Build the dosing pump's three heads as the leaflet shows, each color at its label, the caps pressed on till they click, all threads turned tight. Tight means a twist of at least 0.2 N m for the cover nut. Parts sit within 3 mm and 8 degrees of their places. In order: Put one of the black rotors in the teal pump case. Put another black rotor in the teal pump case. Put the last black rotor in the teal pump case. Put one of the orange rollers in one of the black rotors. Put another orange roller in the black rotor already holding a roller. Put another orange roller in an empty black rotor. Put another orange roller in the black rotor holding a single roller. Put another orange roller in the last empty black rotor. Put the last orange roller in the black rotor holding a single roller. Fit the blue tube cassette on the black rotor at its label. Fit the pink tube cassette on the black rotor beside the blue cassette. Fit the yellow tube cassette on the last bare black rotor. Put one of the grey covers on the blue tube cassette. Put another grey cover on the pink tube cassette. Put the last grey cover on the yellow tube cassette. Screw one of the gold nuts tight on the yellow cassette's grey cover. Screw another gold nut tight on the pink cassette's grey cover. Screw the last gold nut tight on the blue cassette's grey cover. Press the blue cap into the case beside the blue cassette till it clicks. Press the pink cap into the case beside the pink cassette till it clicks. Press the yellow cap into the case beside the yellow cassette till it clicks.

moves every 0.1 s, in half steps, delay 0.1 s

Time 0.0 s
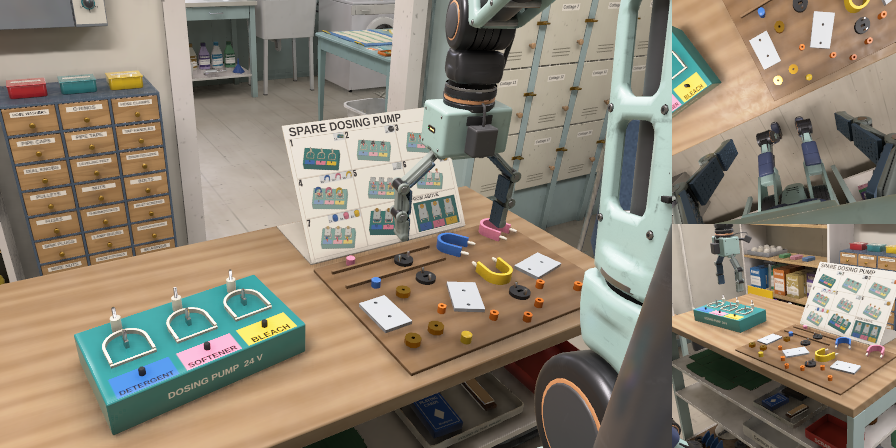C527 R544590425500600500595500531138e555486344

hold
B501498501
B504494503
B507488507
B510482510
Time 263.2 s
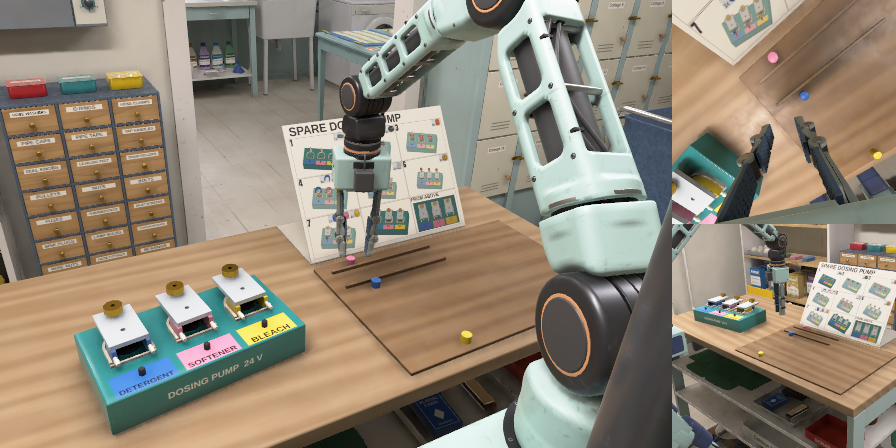C527 R520629480499600500599501516036e555513416

R532562517501478498500
R513546506500486500500
R503524503502492501500
hold
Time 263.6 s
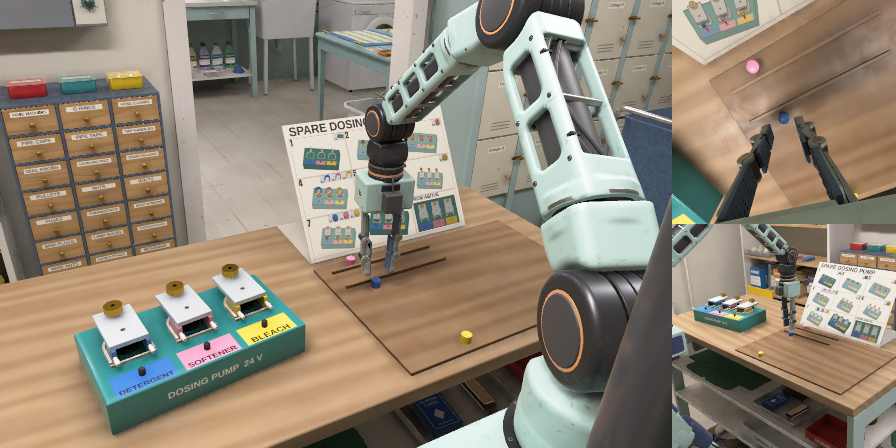C527 R526641484500600499595501531036e557518421

hold
hold
R497516503500486500500
R496530505500474500500
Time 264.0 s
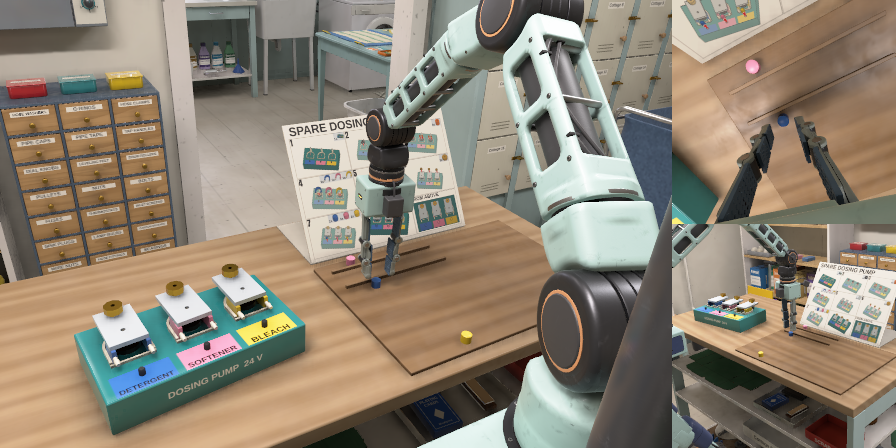C527 R526642484500600500595500533036e557519422

R499534504500480500500
R499524502500492500500
R500512500
hold
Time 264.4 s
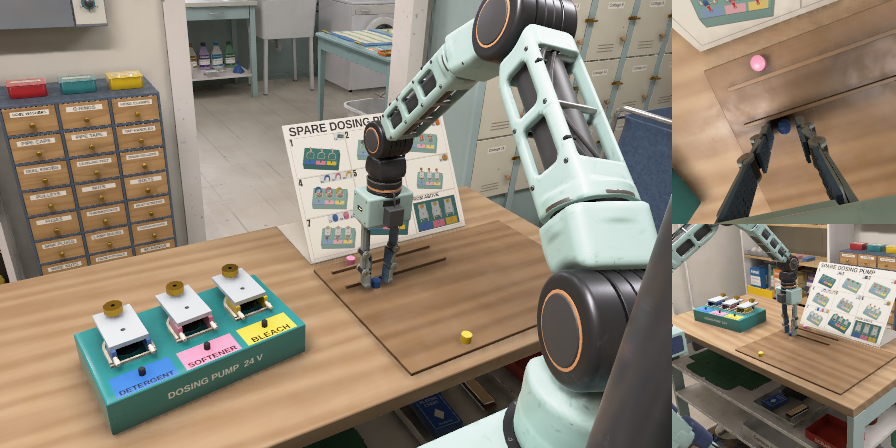C527 R526648485500600500590500544036e557522424

hold
R500500500500500500464
hold
hold
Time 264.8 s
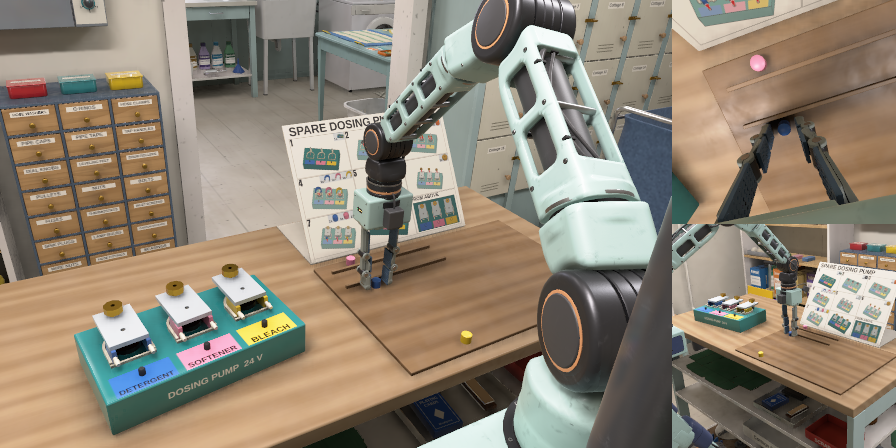C527 R526648485500600500590500544029e557522424

hold
hold
hold
hold
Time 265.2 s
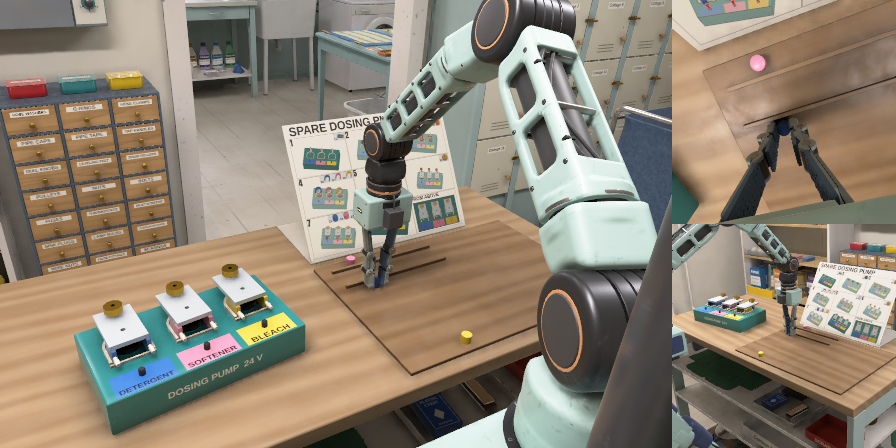C527 R526648485500600500590500544018e557522424

hold
R498468499
R495434496
R479404482500498500500e505450460
R458396463e496444448
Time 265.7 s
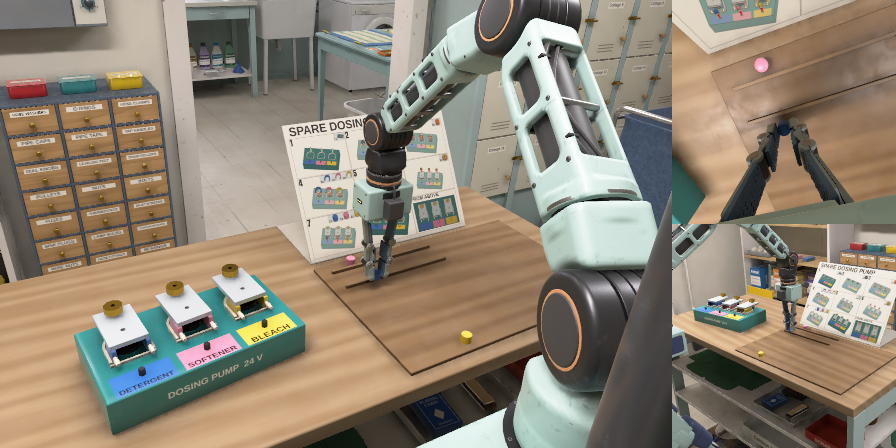C527 R525639484499600500590500544018e558515419

R433416442499496497500e480448447
R410444423
R396468412498496499500
R394482407500496500500
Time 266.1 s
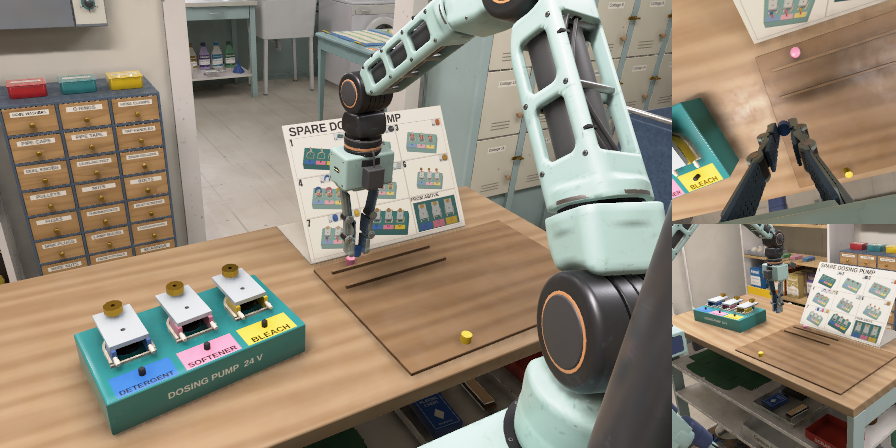C527 R509622470500600500589500546018e551506408

R396488408500496500500
R397490411498496499500
R395490410497494501500
R393490409
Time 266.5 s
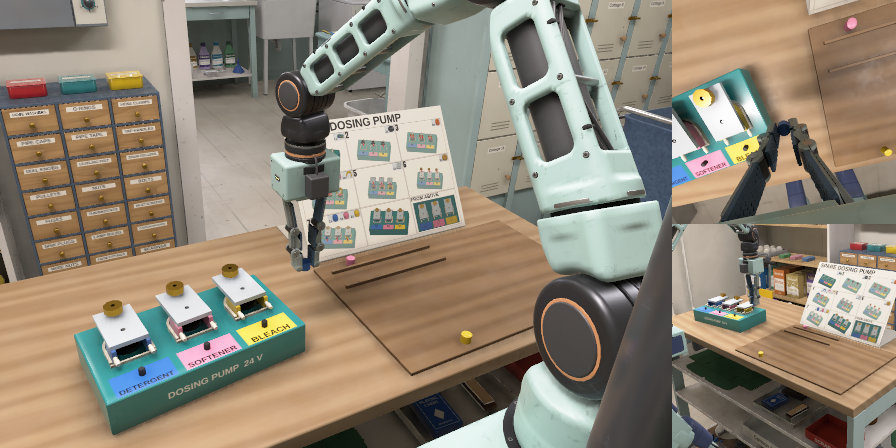C527 R486620450501600500587499549018e541503400

R395490410500496500500
R395490410500494500500e452508480
R397490411
R395490410499496502500
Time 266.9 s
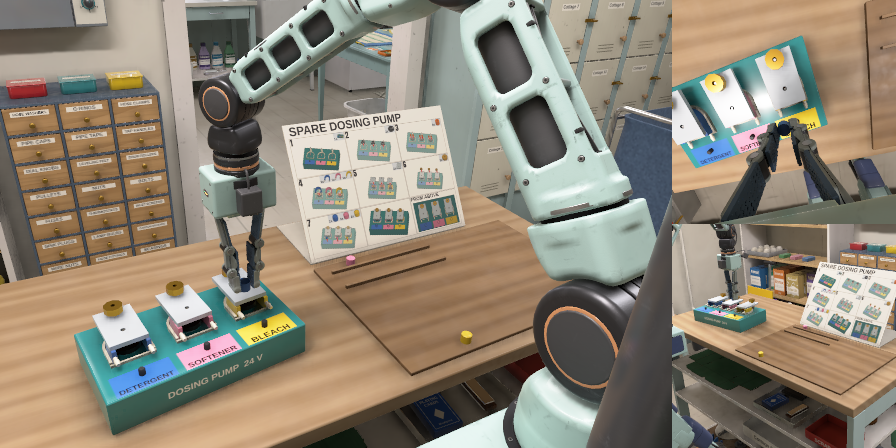C527 R463617430501600500585499552018e530505395

R395494410499496502500
R398506413499496502500
R413530426499496502500
R432550444
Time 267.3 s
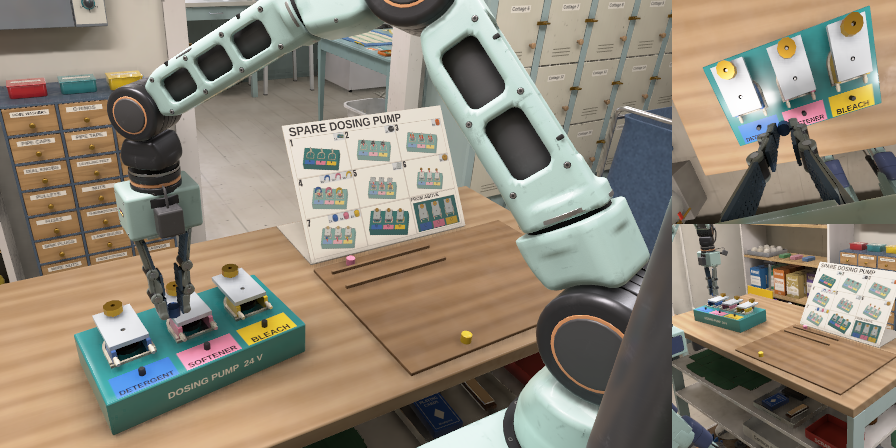C527 R441618411501600500584499555018e516511390

R462556468499498502500
R484546486
R497526497
hold
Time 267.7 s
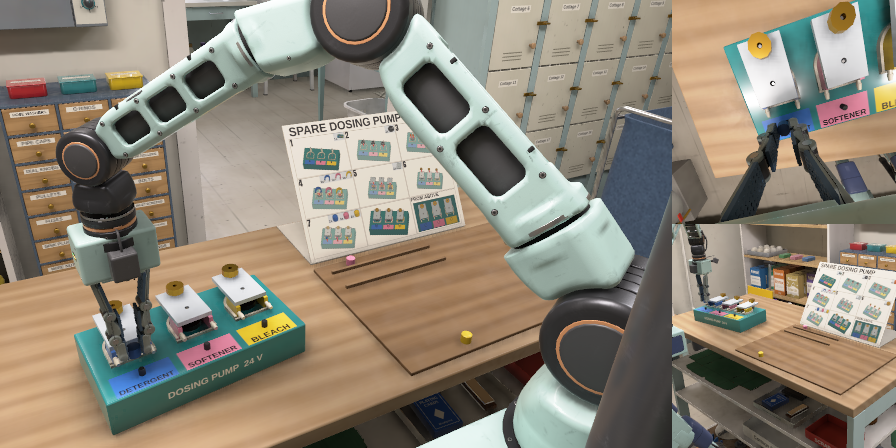C527 R433628405500600500583500556018e509516390

hold
hold
hold
hold
R509506499
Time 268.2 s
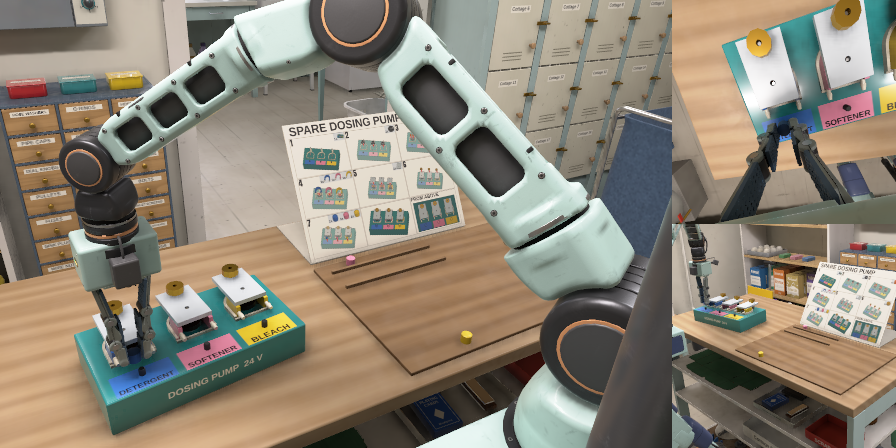C527 R433629405500600500583500556018e510516390

R516512497
R511514497
R503514499
R500514500
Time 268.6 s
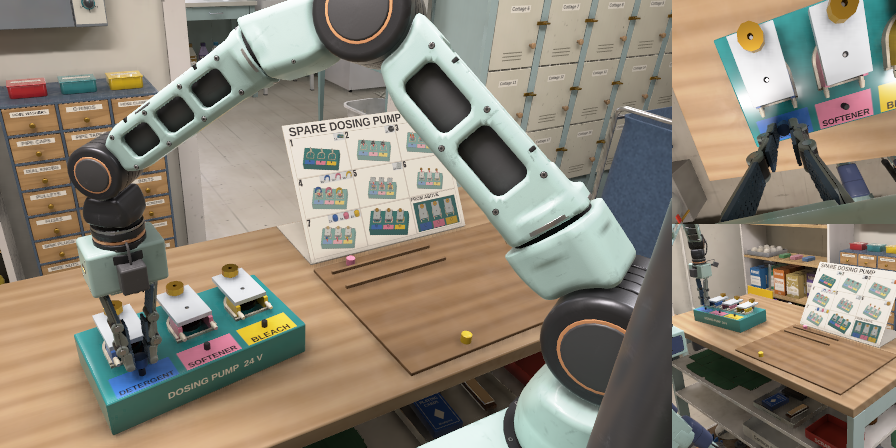C527 R436631404500600500583500556018e510516390

R500514500
R501514498
R500516500
hold
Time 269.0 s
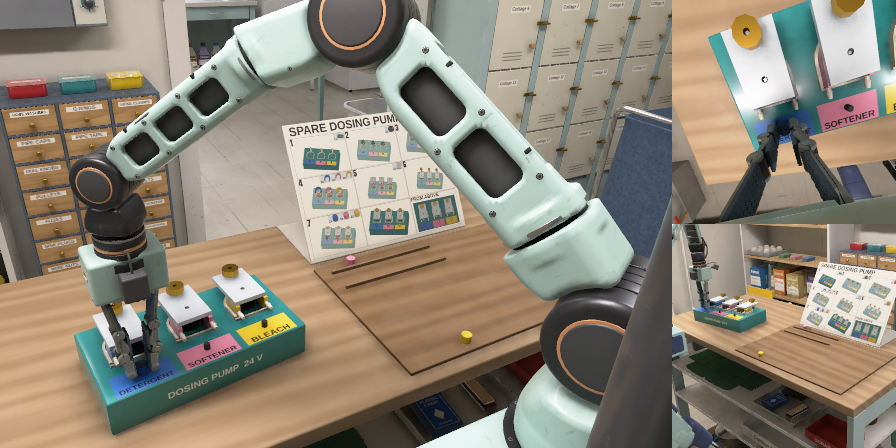C527 R436635404500600500583500556018e509517391

hold
R500508500
R500512500
R500516500
R500520500
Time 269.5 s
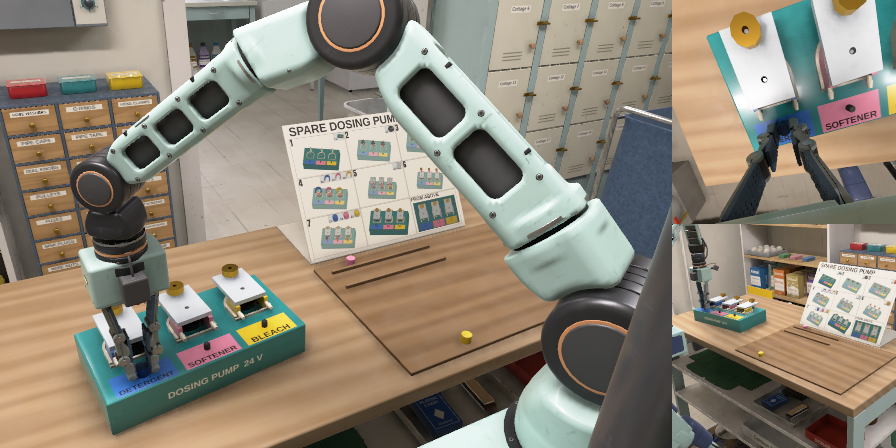C527 R436635404500600500583500556018e509517391

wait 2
R500514500
R500506500
R500502500
R500498500
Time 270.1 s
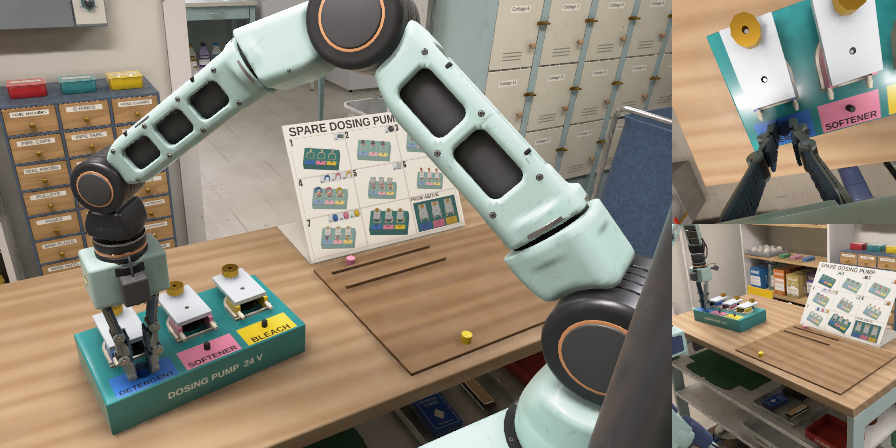C527 R436635404500600500583500556018e509517391

R500496500
hold
hold
R500496500500500500513
hold
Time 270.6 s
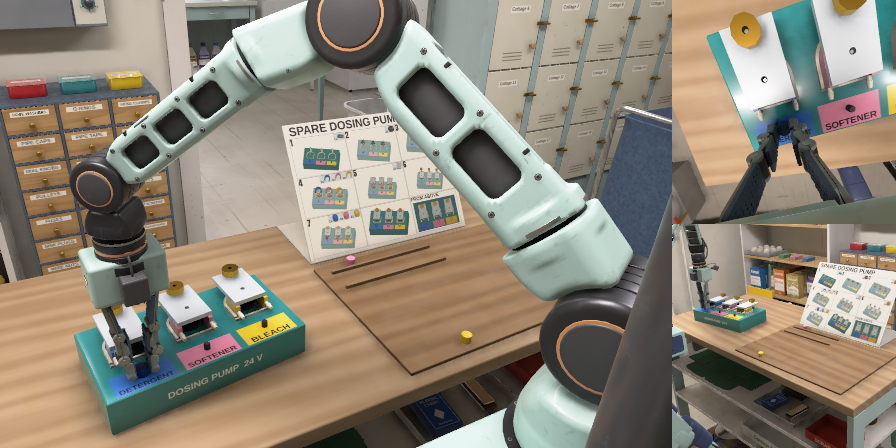C527 R436635404500600500583500556021e509517391

hold
hold
hold
hold
R501472503e511492504
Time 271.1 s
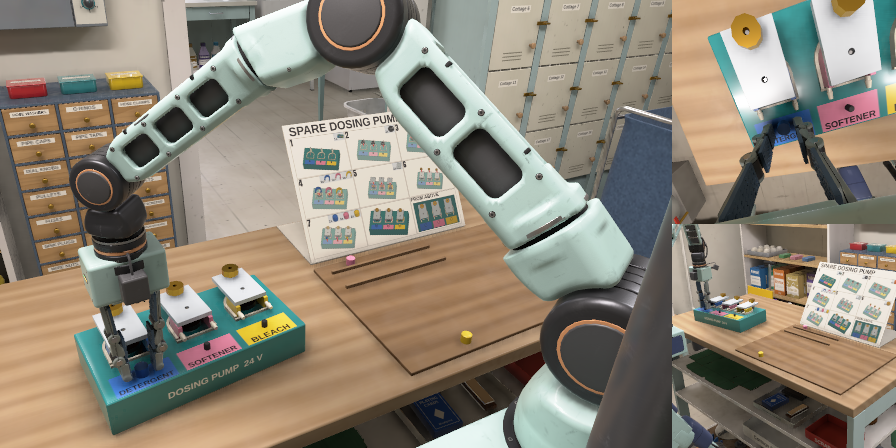C527 R436634404500600500583500556031e509517391

R506444508500500500506
R525426534
R544430557
R563454582
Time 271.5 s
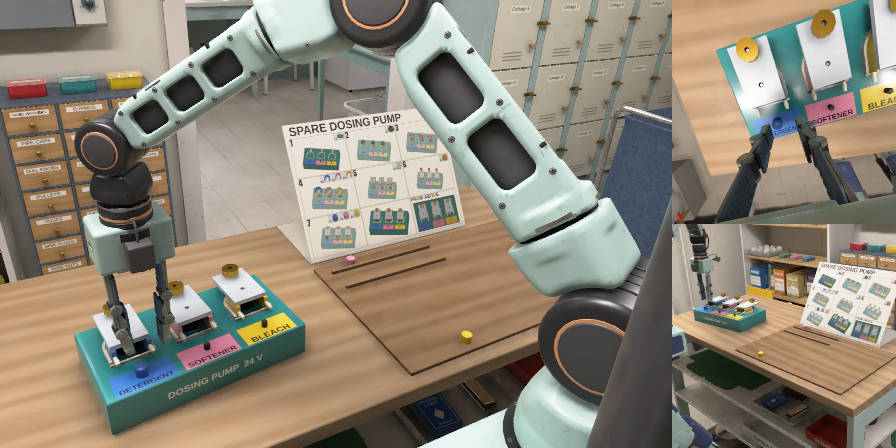C527 R441620411499600501583500556037e517510391

R573482596498502499500
R578500602
R578508602501502498500
R579510603
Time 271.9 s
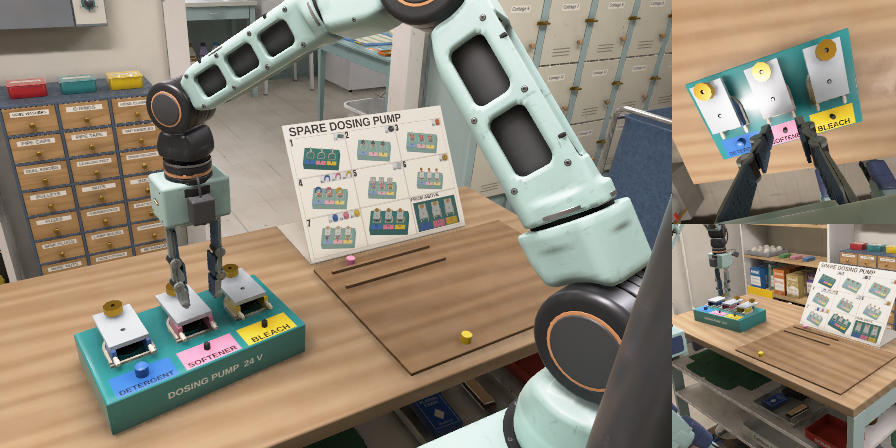C527 R457619432500600500584500555037e528508398

R577510604500502500500
R577508604500502500500
R578508602501502498500e538516542
R578510600501502498500
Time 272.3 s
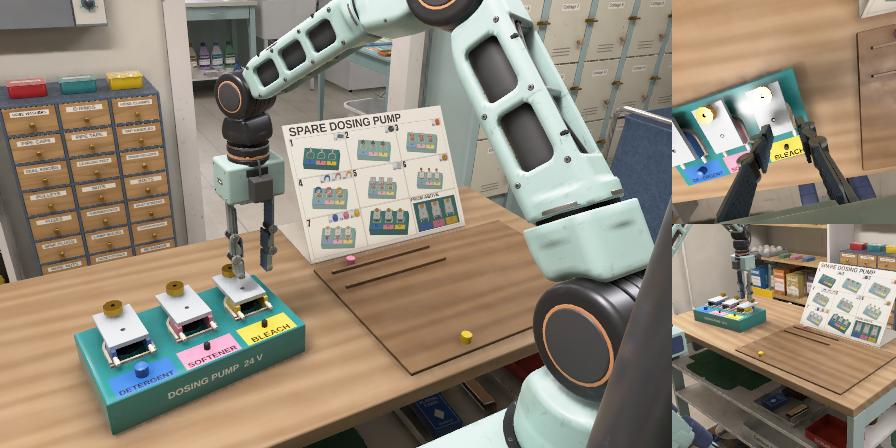C527 R474620455500600499584500554037e536510407

R578510602502504501500
R576510601
R579508605
R578510602500502500500
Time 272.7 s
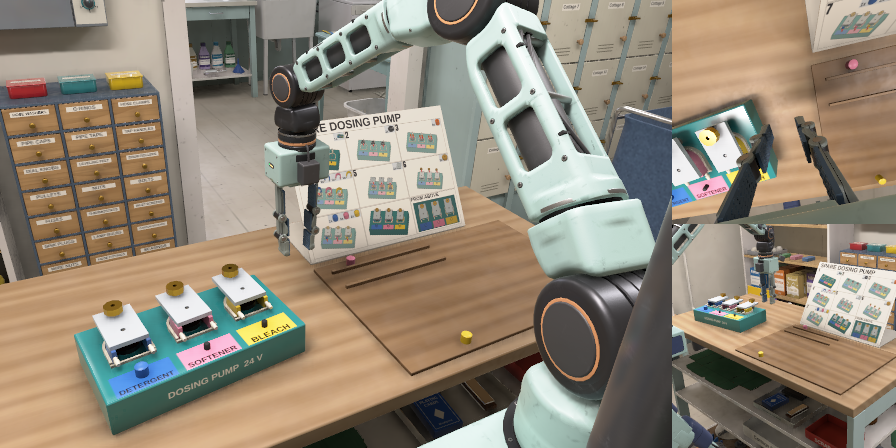C527 R491622477500600500585500552037e543516416

R578512602
R574524599503502499500
R570536593503502499500
R554554571
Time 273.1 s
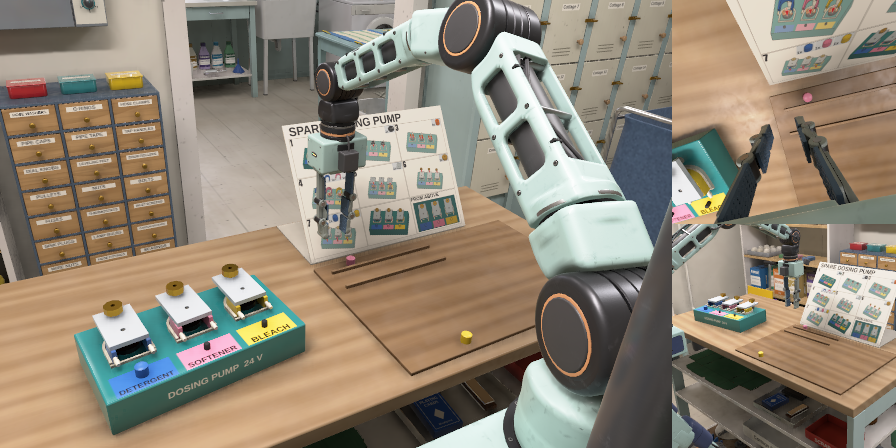C527 R507627499500600499586500551037e548529427

R538566549502502501500
R518562527
R506546513
R499524502
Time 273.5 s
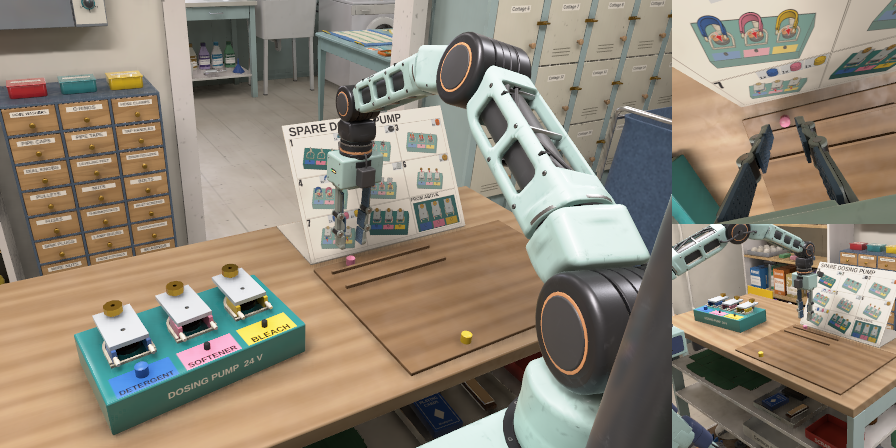C527 R513640506500600499586501550037e549539432

hold
hold
hold
R501518498
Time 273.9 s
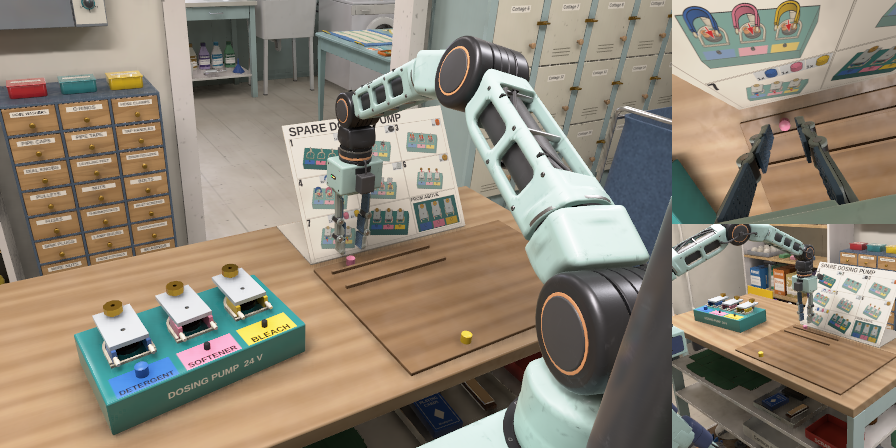C527 R513641506500600500586500550037e549539432

R501534496
R501538496
R500526500
R500512500
